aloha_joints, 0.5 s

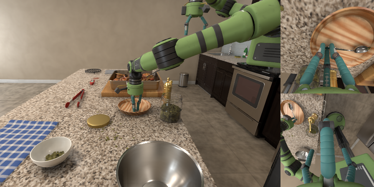R joints 107 14 -79 94 -72 104 -97, 413 1 404, 0 0 -100, 0 -100 0, 102. L joints 62 36 -81 62 73 -73 -69, 551 275 28, 0 0 -100, 99 -10 0, 15. Torso joints 919. Camera 17 795 403, 65 -67 -36, -72 -69 1
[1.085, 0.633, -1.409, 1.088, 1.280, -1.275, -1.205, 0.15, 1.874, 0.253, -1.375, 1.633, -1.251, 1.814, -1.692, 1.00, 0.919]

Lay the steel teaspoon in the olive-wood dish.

[1.093, 0.643, -1.406, 1.108, 1.282, -1.289, -1.198, 0.26, 1.874, 0.253, -1.375, 1.634, -1.251, 1.814, -1.692, 1.00, 0.919]
